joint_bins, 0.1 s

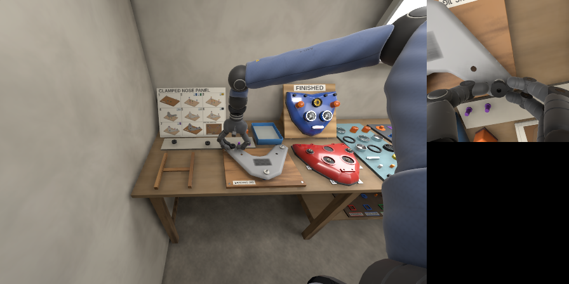R joints 116 39 -121 113 -70 13 95, 710 -221 69, 0 0 -100, 41 91 0, 31, tips 0 -28 159, 15 26 160, -15 26 160. Torso joints 622. Base. Camera 141 -20 598, 76 -13 -64, -17 -99 0

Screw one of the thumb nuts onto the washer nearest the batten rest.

130 127 125 128 130 129 91 54 128 128 128 128 128 128 128 128 128 128 128 128 128
